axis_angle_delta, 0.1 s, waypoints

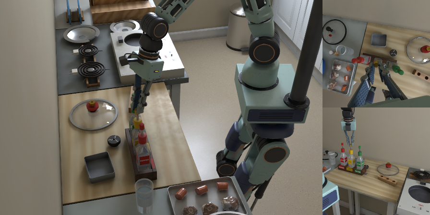R 471 209 1104, 20 18 -96, 65 -76 0, 14. Base. Camera 378 1264 1972, 1 -77 -64, -100 -1 0

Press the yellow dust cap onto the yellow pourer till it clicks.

position: 0.0 0.0 0.0; rotation: 0.62 0.78 -0.13 0.5; gripper: 0.0
base: 0.0 0.0 0.0
